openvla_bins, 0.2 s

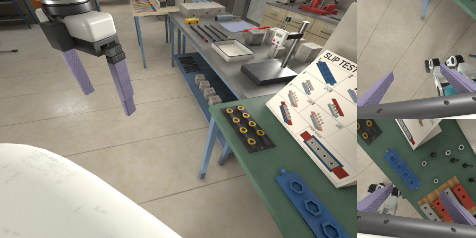R 468 120 188, 0 69 72, 86 37 -36, 128. L -163 -49 354, 0 69 72, 86 37 -36, 128. Base. Head 31 46. Camera 1314, 0 -70 -72

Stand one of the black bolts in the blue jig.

128 128 128 128 128 128 255 128 128 128 128 128 128 255 173 128 128 128 128
